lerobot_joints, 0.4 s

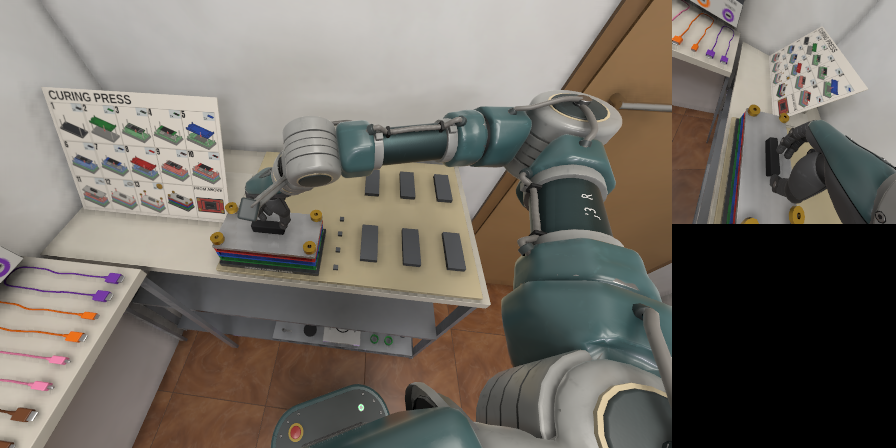R joints 90 44 -91 125 62 -64 50, 465 -1 148, -1 -1 -100, 80 61 -1, 31, tips 15 24 124, 24 70 125, 7 70 125, -10 40 66, -21 39 60. Torso joints 597. Base. Head -17 53. Camera 123 -25 560, 57 -17 -80, -29 -96 0
{"j1.pos": 90.2, "j2.pos": 43.6, "j3.pos": -90.8, "j4.pos": 124.7, "j5.pos": 62.3, "j6.pos": -64.2, "j7.pos": 50.2, "grip.pos": 33, "thumb_x.pos": 15.0, "thumb_y.pos": 24.1, "thumb_z.pos": 124.3, "index_x.pos": 24.1, "index_y.pos": 70.3, "index_z.pos": 125.3, "middle_x.pos": 6.5, "middle_y.pos": 70.4, "middle_z.pos": 125.2, "ring_x.pos": -9.6, "ring_y.pos": 40.3, "ring_z.pos": 65.6, "little_x.pos": -21.0, "little_y.pos": 38.9, "little_z.pos": 59.5, "t1.pos": 597.4, "forward.pos": 0.0, "left.pos": 0.0, "turn_left.pos": 0.0, "pan.pos": -17.1, "tilt.pos": 53.3}

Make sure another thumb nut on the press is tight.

{"j1.pos": 87.1, "j2.pos": 29.9, "j3.pos": -88.4, "j4.pos": 95.8, "j5.pos": 90.3, "j6.pos": -53.8, "j7.pos": -5.0, "grip.pos": 34, "thumb_x.pos": 15.0, "thumb_y.pos": 22.5, "thumb_z.pos": 124.2, "index_x.pos": 23.6, "index_y.pos": 70.7, "index_z.pos": 125.3, "middle_x.pos": 6.9, "middle_y.pos": 71.1, "middle_z.pos": 125.2, "ring_x.pos": -9.7, "ring_y.pos": 40.1, "ring_z.pos": 65.4, "little_x.pos": -20.9, "little_y.pos": 39.6, "little_z.pos": 58.7, "t1.pos": 602.4, "forward.pos": 0.0, "left.pos": 0.0, "turn_left.pos": 0.0, "pan.pos": -17.0, "tilt.pos": 53.3}
